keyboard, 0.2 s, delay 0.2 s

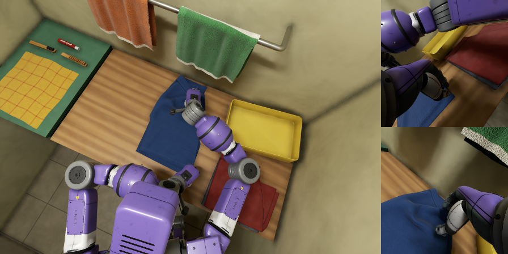R 38 884 432, -6 99 14, 15 -13 98, 52, tips 15 13 124, 21 80 125, 4 80 125, -12 81 122. L 44 891 81, 0 100 0, -69 0 -73, 6, tips 15 -36 124, 21 -57 125, 4 -58 125, -12 -58 122. Base. Camera 987, 5 94 33, 100 -5 0

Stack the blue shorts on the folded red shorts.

R> d1 r1 s6 k1 e1 z8 L> a11 r7 w22 z49 thumb 0 12 0 index 0 -12 0 middle 0 -12 0 ring 0 -12 0
